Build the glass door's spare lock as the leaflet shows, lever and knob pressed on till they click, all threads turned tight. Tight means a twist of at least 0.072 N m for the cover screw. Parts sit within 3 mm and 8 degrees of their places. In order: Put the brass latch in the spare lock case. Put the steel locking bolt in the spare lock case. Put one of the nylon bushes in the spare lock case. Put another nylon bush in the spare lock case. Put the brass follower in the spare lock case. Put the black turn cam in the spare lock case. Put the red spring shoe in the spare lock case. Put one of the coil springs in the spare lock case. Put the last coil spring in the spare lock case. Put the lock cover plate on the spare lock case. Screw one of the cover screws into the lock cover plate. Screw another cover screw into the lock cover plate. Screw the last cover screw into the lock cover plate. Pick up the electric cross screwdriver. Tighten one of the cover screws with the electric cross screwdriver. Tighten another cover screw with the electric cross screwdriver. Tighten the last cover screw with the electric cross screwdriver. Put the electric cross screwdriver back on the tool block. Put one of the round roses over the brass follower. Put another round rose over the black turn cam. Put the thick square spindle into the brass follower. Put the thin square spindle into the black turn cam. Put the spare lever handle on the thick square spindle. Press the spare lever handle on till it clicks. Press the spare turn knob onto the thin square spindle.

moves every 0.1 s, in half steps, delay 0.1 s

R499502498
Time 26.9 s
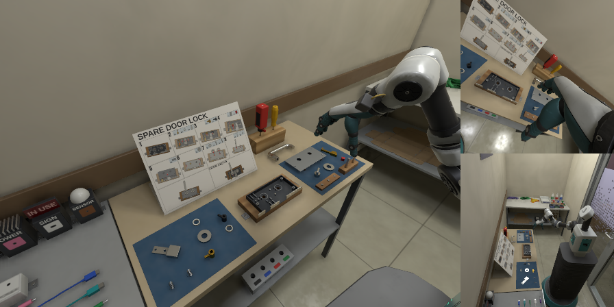C538 R573590372500600500451500587096t515488623i521606624m504606625r487607622l472604602e642596340

Rm500498500
Ri498500500m500481499r500489501l500498501
Ri496500500m500456485r500458494l502476507
Ri495500500m502445462r502437467l506446496
Rm502459456r503449447l507439468
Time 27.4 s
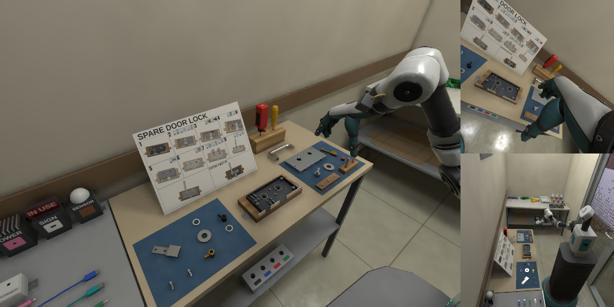C538 R573590372500600500451500587081t515488623i517606624m504561609r488563614l474577609e642596340

Ri498500500m502482469r502476456l505461455
Rr501496479l501489465
Rm500499494l500501483
Rm500500495r500500498
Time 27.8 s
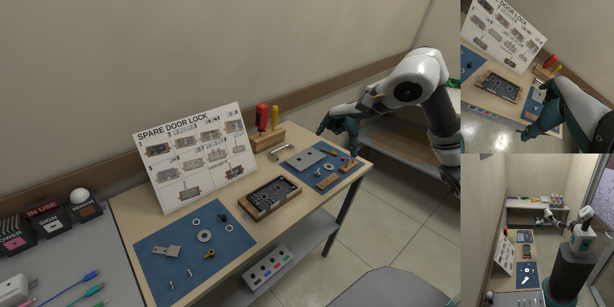C538 R573590372500600500451500587072t515488623i516605624m506544579r490539570l478539564e642596340

Rr500501496l501500497 B502495504
B508484514
Rr500500498 B515471524
Rr500500499 B518464529
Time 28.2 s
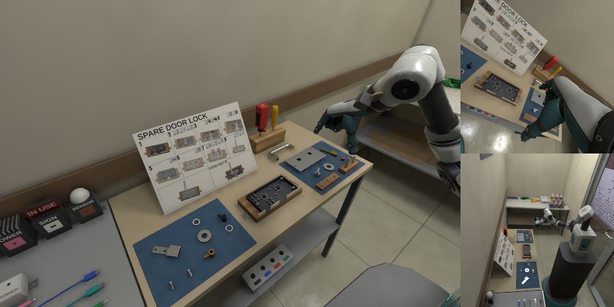C538 R572590377500600500447500585072t515488623i516605624m506544574r490540567l479539560e643596349

R502504506 B517466527
B511478518
hold
hold
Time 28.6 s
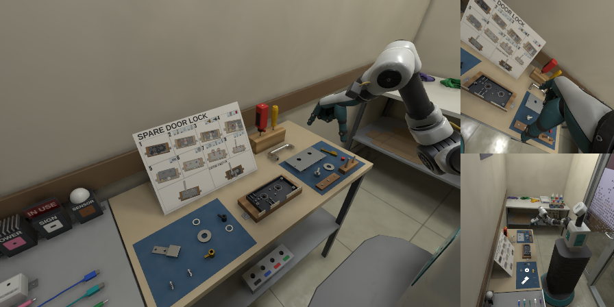C538 R572591389500600499443501582072t515488623i516605624m506544574r490540566l479539560e643596362

hold
hold
hold
hold
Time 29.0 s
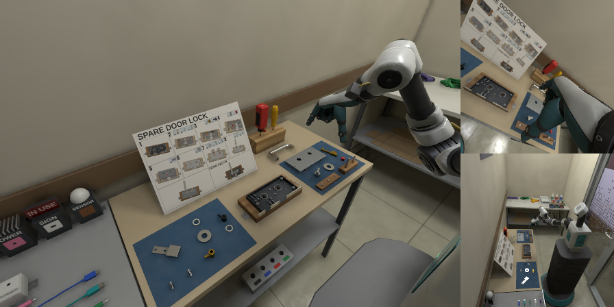C538 R571590387500600500443500582072t515488623i516605624m506544574r490540566l479539560e643596362

hold
hold
hold
R499502498498500501500
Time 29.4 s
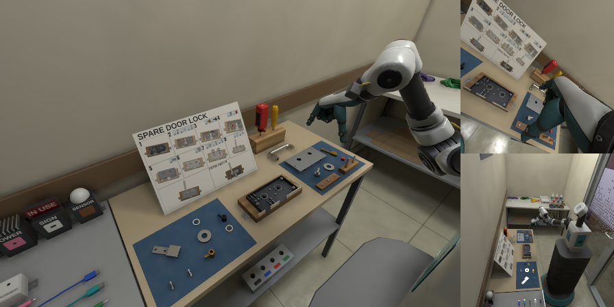C538 R571590387500600500443500582072t515488623i516605624m506544574r490540566l479539560e643596362

R496502495498502504500
R492502493496502505500
R488502491493502508500
R487504489491504512500
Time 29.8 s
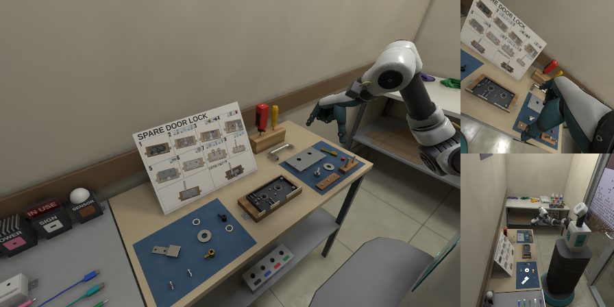C538 R570590386497600498444500583072t515488623i516605624m506544574r490540566l479539560e643596361

R486504488488506514500
R484502485486506515500
R481502484484508519500
R479502481481510521500
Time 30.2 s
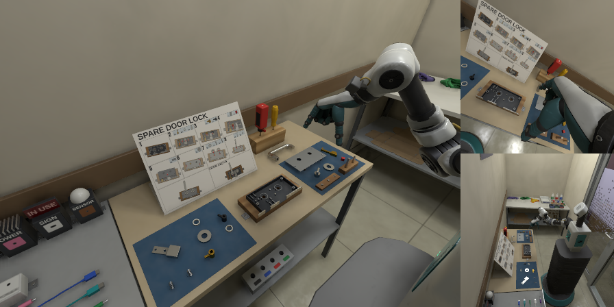C538 R567591383487599489447502585072t515488623i516605624m506544574r490540566l479539560e644596361

R479500478477512522500
R477496475473512525500
R474494475470514527500
R474492475466516528500
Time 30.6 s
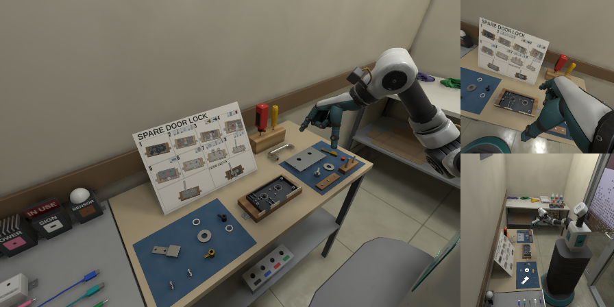C538 R561590378467590472454511588072t515488623i516605624m506544574r490540566l479539560e647596359

R475488473461518528500
R475484473458520531500
R477480475454522531500
R478474477448522531500
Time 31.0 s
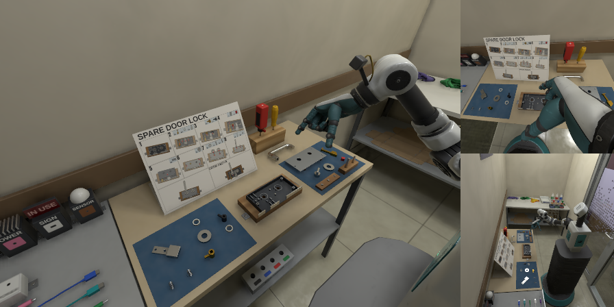C538 R556586372445570454463529588072t515488623i516605624m506544574r490540566l479539560e651596357

R477470479442524530500
R478466484438526531500
R482462489434528531500
R486458495428530530500
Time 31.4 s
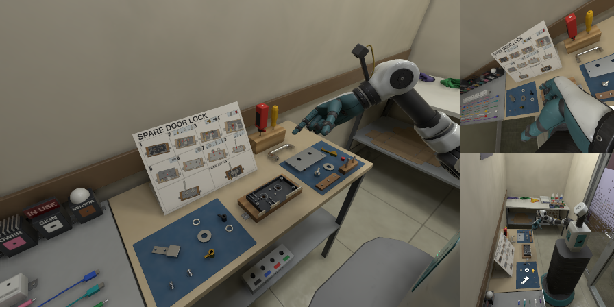C538 R551578368427539444468554578072t515488623i516605624m506544574r490540566l479539560e653596356

R491456502424530528500
R493454510418530528500
R497456520415530525500
R500456530412530525500
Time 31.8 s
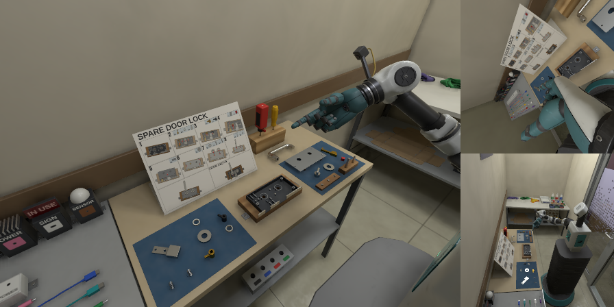C538 R549565371411488455468586540072t515488623i516605624m506544574r490540566l479539560e659595352

R504460539406530524500
R508464548402530525500
R513470555401530523500
R517472564397530526500
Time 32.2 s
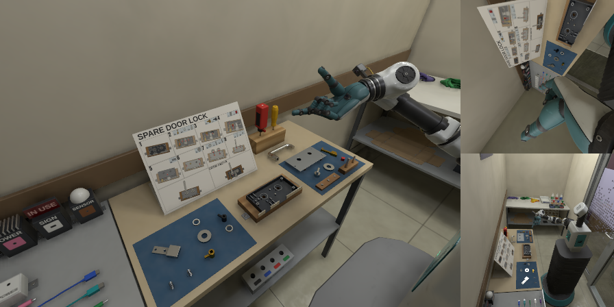C538 R551557380410458489459591493072t515488623i516605624m506544574r490540566l479539560e661594351

R522470573390528533500
R527470584385526542500
R534478594381526550500
R542494601380526553500
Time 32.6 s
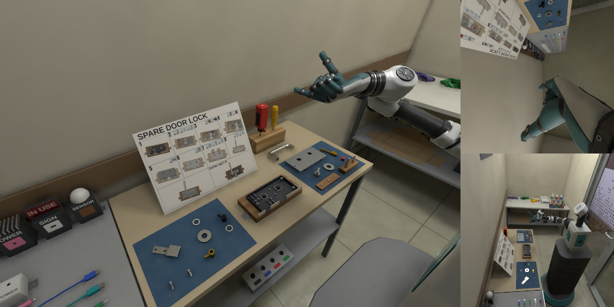C538 R556551399424452544435551443072t515488623i516606624m506544574r490540566l479539560e664593348

R547516605381524555500
R551536607383524554500
R558552609390528553500
R566556613407534549500
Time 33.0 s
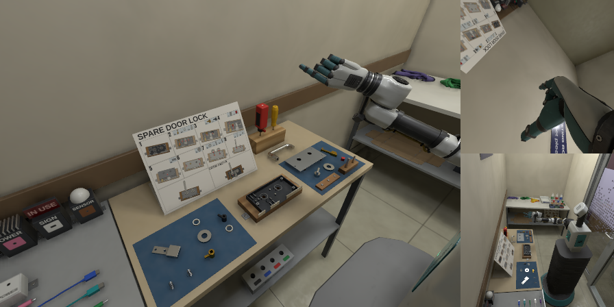C538 R569557425450491586421464451072t515488623i515606624m506544574r490540566l479539560e665597345

R576558618422540540500
R585560619434544531500
R586570611439546522500
R587578598443544514500
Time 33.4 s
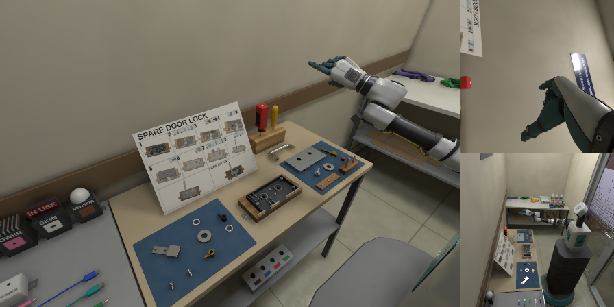C538 R584570447471525592425434495072t515488623i515606624m506544574r490540566l479539560e663599345

R583580583449542508500
R580578568452538503500
R572578551453532500500
R564576537454528499500
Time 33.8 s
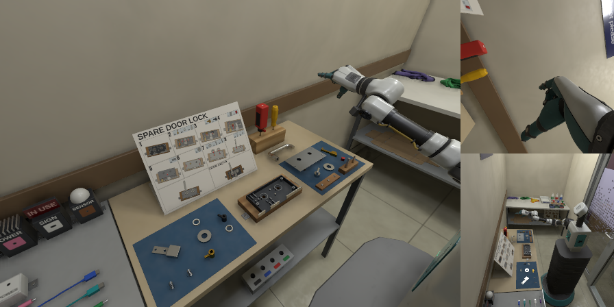C538 R602587463494557582433437539072t515488623i515606624m506544574r490540566l479539560e658601348

R555576524454522499500
R542572509456516498500
R533570498454512499500
R523566491457508499500
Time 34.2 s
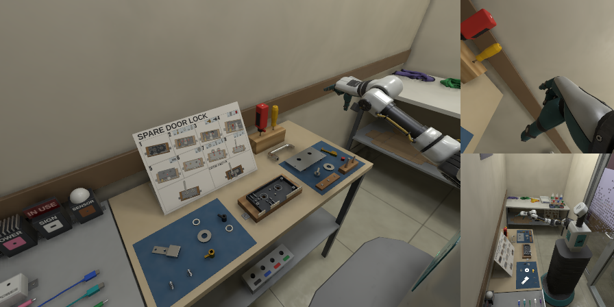C538 R613604467505580559440455566072t515488623i515606624m506544574r490540566l479539560e654601352

R517560485458504501500
R510554480461502501500
R505546476465498503500
R498540474468496504500
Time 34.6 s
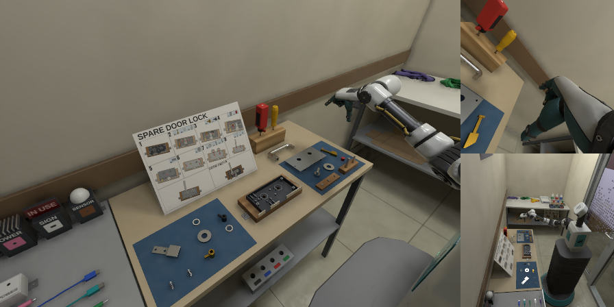C538 R616617463506594534442476578072t515488623i515606624m506544574r490540566l479539560e649601355

R497534472470496502500
R494528475472494503500
R494522475477494502500
R493518478481494504500
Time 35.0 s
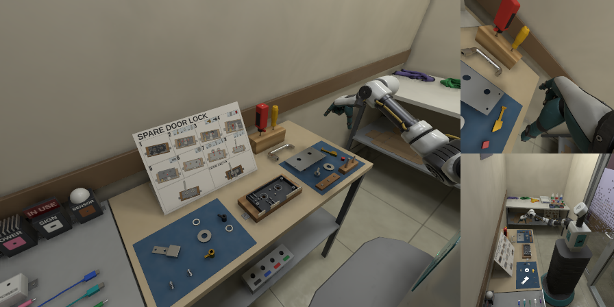C538 R616623457503599514439490579072t515488623i515606624m506544574r490540566l479539560e646600357

R492514479482494503500
R494510482487496502500
R494508485490496503500
R496508488493496500500
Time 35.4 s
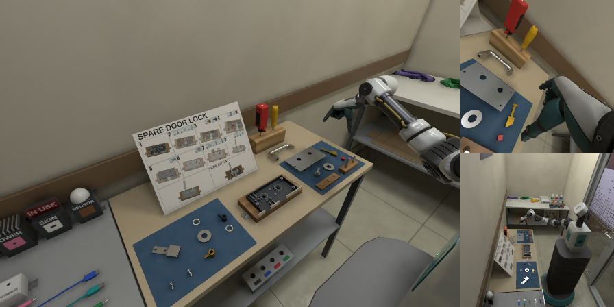C538 R615626453500600502436499577072t515488623i515606624m506544574r490540566l479539560e645599358

R497504492496498501500
hold
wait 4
R498500497
hold
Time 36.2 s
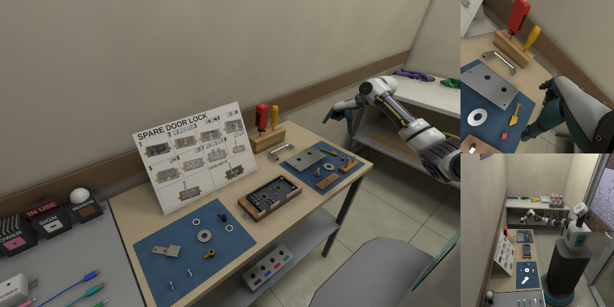C538 R614627452500600500435500576072t515488623i515606624m506544574r490540566l479539560e644599359

hold
hold
R500530497500498500500t500505501i500496501
R499558498500496500500
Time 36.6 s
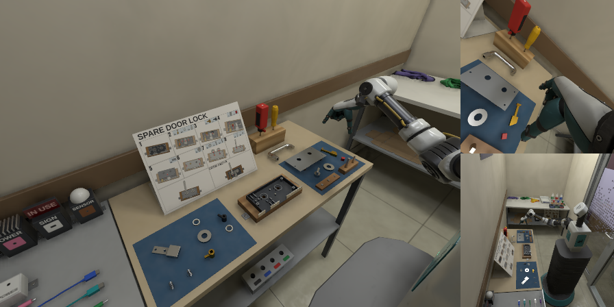C538 R614628452500600500435500576070t515489623i516604624m506544574r490540566l479539560e644600358

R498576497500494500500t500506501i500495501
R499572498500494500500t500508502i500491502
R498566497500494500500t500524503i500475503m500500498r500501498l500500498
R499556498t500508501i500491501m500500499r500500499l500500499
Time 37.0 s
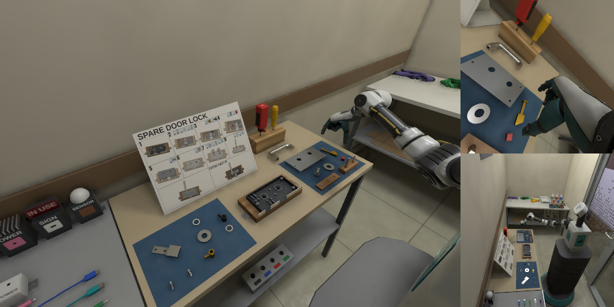C538 R614642452500600500432500574058t515497625i516596626m506544574r490540566l479539560e642603357

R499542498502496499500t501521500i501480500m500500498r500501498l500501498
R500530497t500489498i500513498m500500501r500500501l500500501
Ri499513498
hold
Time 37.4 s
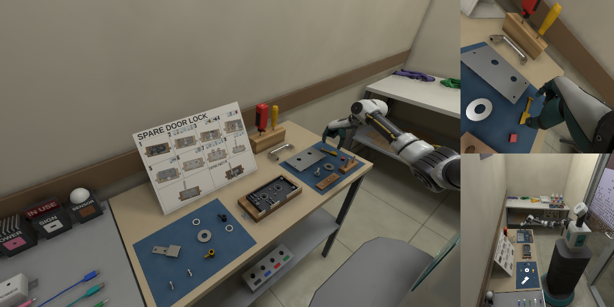C538 R614650452500600500431500572049t515504626i515591627m506544573r490540565l479539559e640605356

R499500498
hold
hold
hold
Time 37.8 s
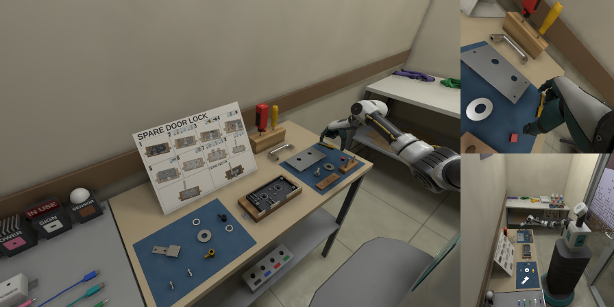C538 R614650452500600500431500572057t515498625i515596625m506544574r490540566l479539560e640605356

B503497500
B511489500
B520480500
B523477501
